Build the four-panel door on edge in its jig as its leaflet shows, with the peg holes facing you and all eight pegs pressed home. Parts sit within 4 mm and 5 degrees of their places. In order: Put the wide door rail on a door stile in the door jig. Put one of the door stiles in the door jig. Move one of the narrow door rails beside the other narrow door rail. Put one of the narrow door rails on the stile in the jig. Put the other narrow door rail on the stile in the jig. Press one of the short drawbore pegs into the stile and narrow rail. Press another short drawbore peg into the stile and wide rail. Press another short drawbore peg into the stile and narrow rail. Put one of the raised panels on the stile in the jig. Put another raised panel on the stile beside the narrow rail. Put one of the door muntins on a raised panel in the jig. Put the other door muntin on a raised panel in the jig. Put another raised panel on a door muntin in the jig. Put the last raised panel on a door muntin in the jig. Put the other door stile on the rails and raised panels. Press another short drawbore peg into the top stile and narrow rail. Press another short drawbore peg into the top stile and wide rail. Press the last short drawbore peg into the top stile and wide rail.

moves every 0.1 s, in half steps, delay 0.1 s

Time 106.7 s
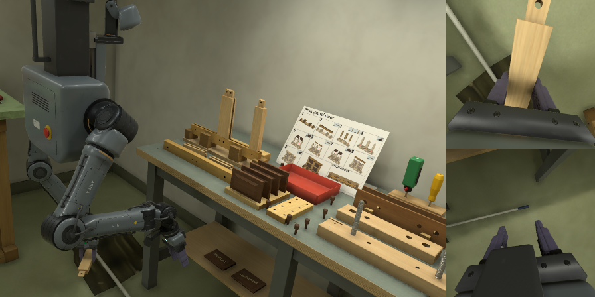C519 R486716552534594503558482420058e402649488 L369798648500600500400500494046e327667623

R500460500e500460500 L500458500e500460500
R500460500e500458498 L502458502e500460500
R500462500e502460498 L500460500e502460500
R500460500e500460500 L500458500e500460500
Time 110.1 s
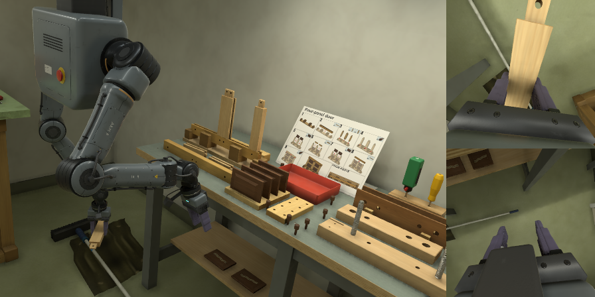C519 R506671538535594503557481420058e424602474 L390753634500600500400500494046e352620609

B503492499
hold
hold
hold
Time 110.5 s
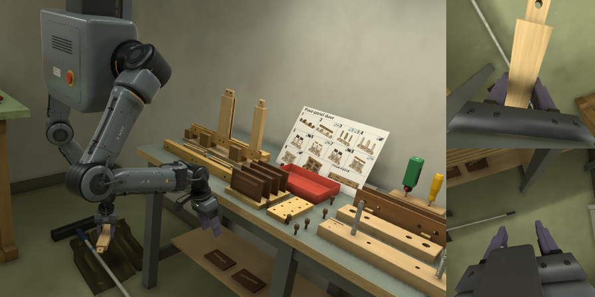C519 R508671536534594503557482420058e426602473 L392753633500600500400500495046e354620609

hold
hold
hold
hold
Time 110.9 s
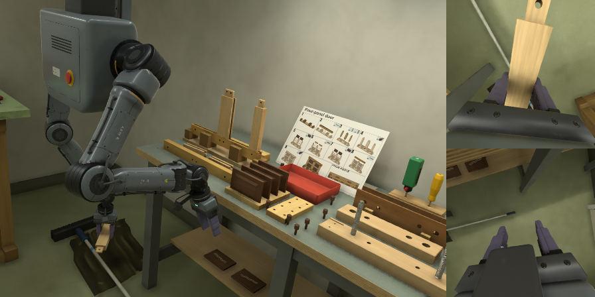C519 R509671536534594503557482420058e426602473 L394753632500600500400500495046e354620609

hold
hold
L500496502500502500500
L498482502504508499500
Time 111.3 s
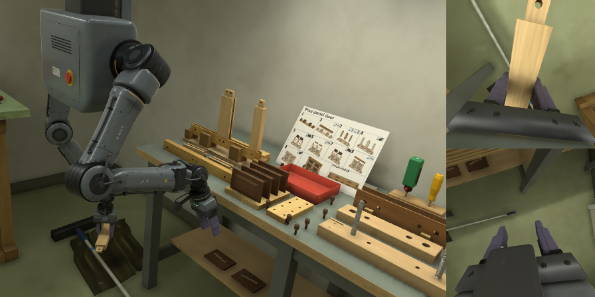C519 R509671535534594503557482420058e426602473 L394753632500600500400500495046e353620609

L498470498507516497500
L497466495507520497500
L500466498507520495500
L502466500507518495500
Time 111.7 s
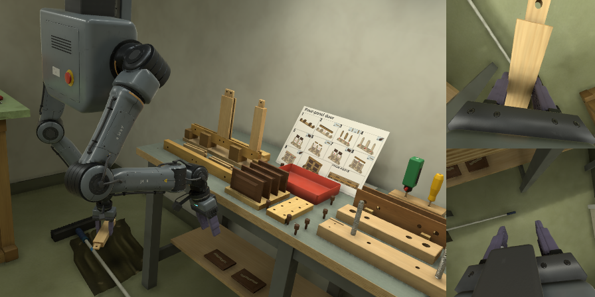C519 R509671535534594503557482420058e426602473 L393746632502600504400502507046e343618606

L500468498507516497500
L500468498507518497500
L502468500509518498500
L500468500509518498500
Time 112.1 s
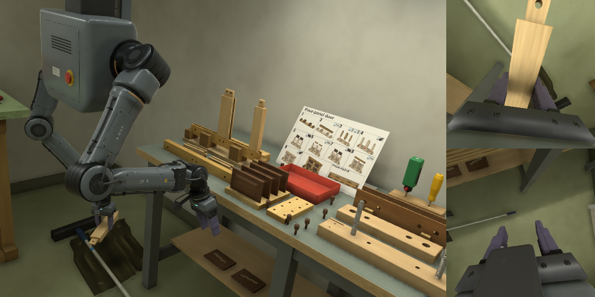C519 R509671535534594503557482420058e426602473 L394739632506599509402504521046e335615606

L500466498507518497500
L500466498507518497500
L502468500509518498500
L502468500508516500500
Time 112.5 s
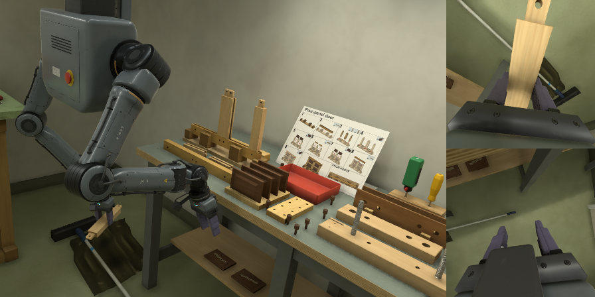C519 R509671536534594503557482420058e426602473 L394732631509599514406504535046e327612607

L502466498508516500500
L502466500509518498500
L502466500509518498500e475486523
L502468500508518500500
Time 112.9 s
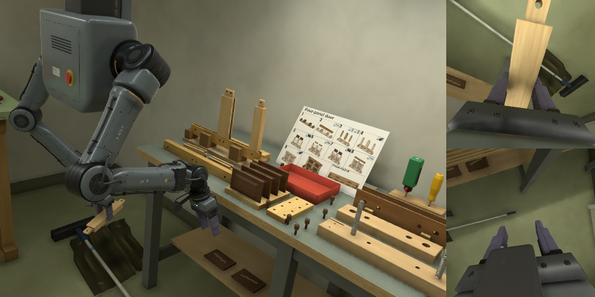C519 R509671535534594503557482420058e426602473 L394724631513597519412502547046e321609611

L504468501508518500500
L504466501508516500500
L502466500508516500500
L504466501509518498500
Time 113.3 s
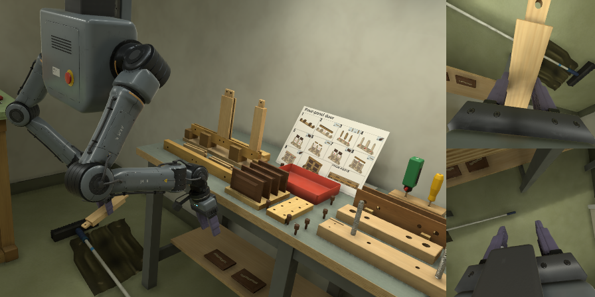C519 R509671535534594503557482420058e426602473 L395717631516596523419499558046e317606615

L504464503511518498500
L507454504512524500500
L509444504516528501500
L509438506518530502500
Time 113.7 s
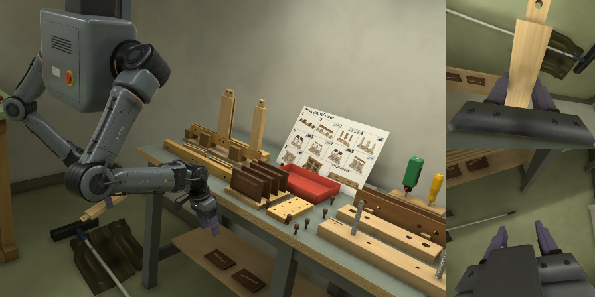C519 R509671535534594503557482420058e426602473 L396707632521594528430494571046e313602620

L511438506518530502500
L512438509520530502500
L514438509520530504500
L514440509520530504500
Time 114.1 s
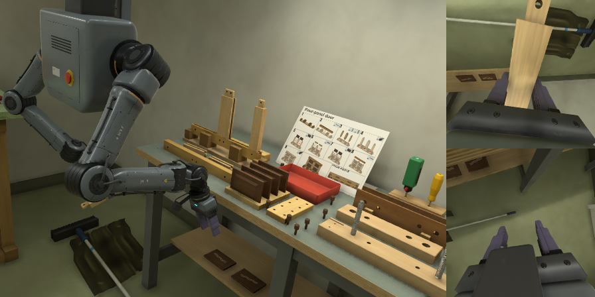C519 R509671536534594503557482420058e426602473 L399693633527589536449482584046e310599626

L514440511522530504500
L516438511522528504500
L520438512522528504500
L521440515523528507500e506502511
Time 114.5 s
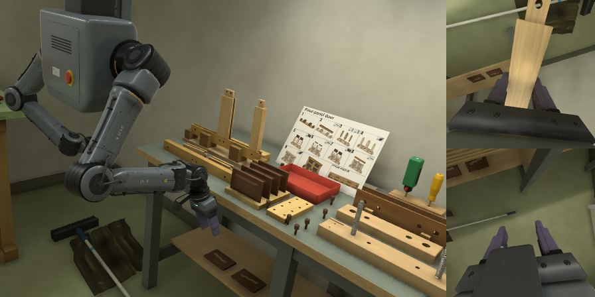C519 R509671536534594503557482420058e426602473 L402680635533584543469467589046e310597629

L521442517523528507500
L523442517523528507500
L523446517523524507500
L514466511513514505500
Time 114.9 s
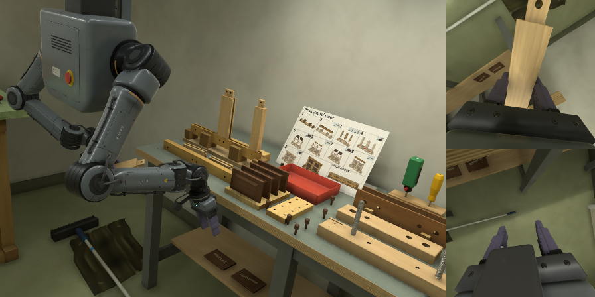C519 R509671536534594503557482420058e426602473 L407667639539578549491450586046e311598630

hold
hold
L500500500
hold
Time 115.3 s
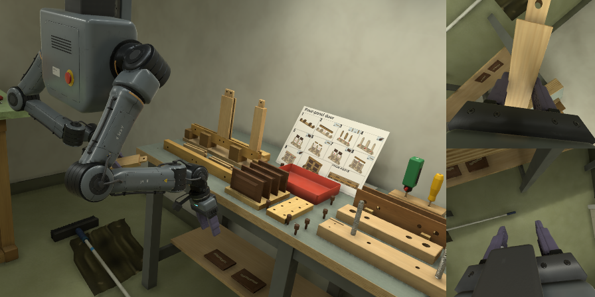C519 R509671536534594503557482420058e426602473 L408664640539577550495447585046e312598630

hold
hold
L500500498
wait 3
L512476511512512502500
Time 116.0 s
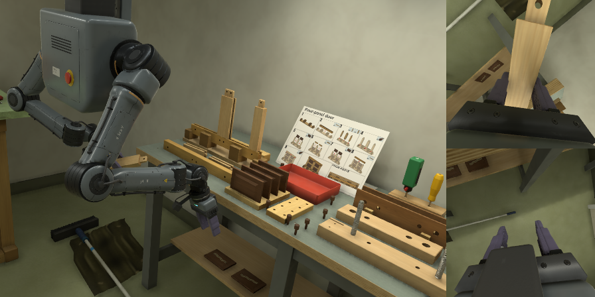C519 R509671535534594503557482420058e426602473 L408664640539577550495447585046e312598630

L526452522523524507500
L532444525525526507500e502506488
L532444525525524507500e501508478
L530446525527524510500e502510472
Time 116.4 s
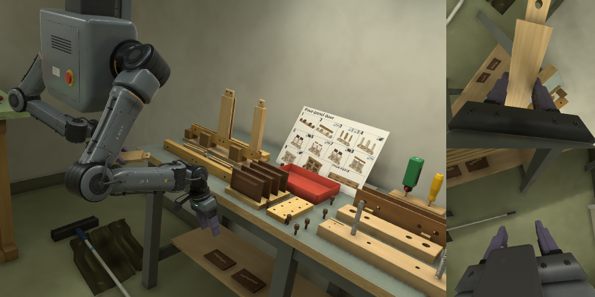C519 R509671536534594503557482420058e426602473 L414654644545571555511435575046e312600628

L531448529527524510500e506510479
L535450530527522510500e513512497
L536450532527522510500e519512508
L538452532526522512500
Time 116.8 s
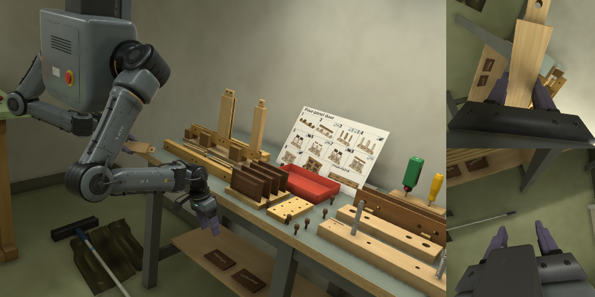C519 R509671536534594503557482420058e426602473 L421643650550563560528423557046e315602627

L538454532526522512500
L540456535529520510500
L541458537529520510500
L541460537528518512500
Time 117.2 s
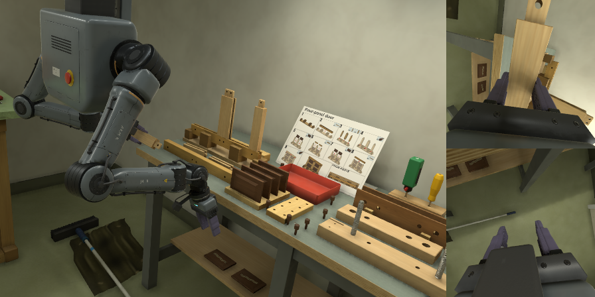C519 R509671535534594503557482420058e426602473 L430633658555554564543416534046e320605630

L541462537528518514500
L543464538528518512500
L543464540528518512500
L543464540530516514500
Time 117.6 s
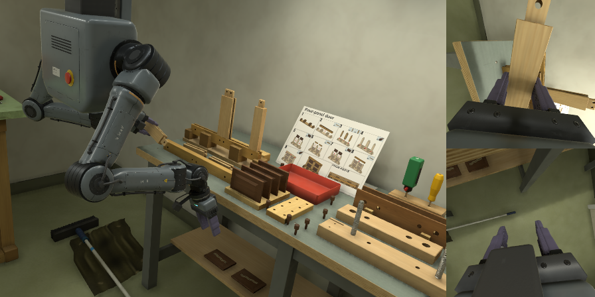C519 R509671535534594503557481420058e426602473 L439625666559545566554416508046e327606636

L545466540530516514500e533500538
L545466538530516512500e530496541
L545466540530514512500e529494537
L543466540530512512500
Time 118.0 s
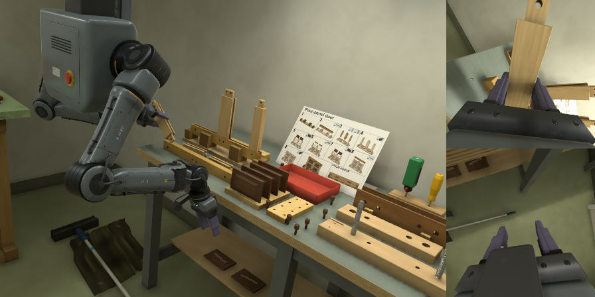C519 R509671536534594503557482420058e426602473 L449617675563536569562424483046e334606644

L545466540530512514500
L545468540530512514500
L545466540532512515500
L543466540532512515500
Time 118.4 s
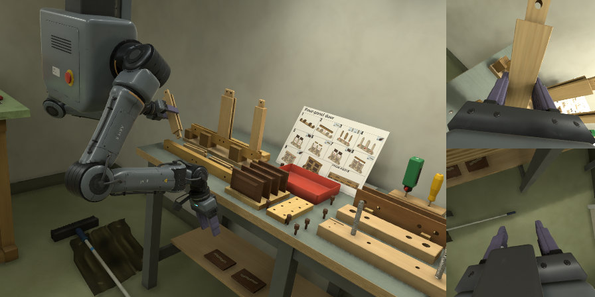C519 R509671535534594503557481420058e426602473 L460610684566527570567438460046e341605651

L545466540532510515500
L544464542532508515500
L545464540532508515500
L545466540532508515500e532476541
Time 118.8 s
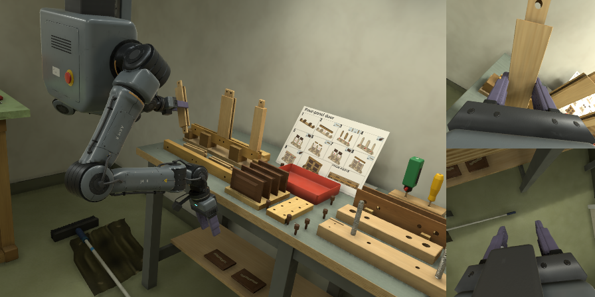C519 R509671535534594503557481420058e426602473 L470602693569517571570458442046e348602658

L545468540532506515500e534474542
L546470544532506515500
L547476540532506515500
L543490538532504515500
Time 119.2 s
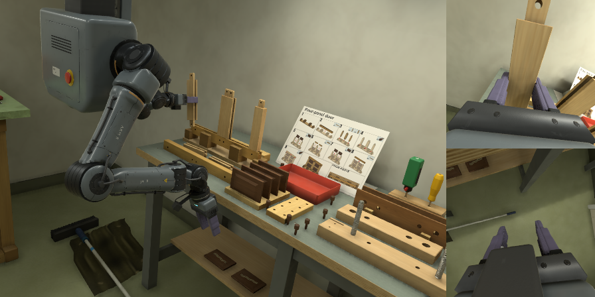C519 R509671536534594503557481420058e426602473 L480596702571507570570482431046e357598665

L538504534530502512500
L524506521519502508500
hold
hold
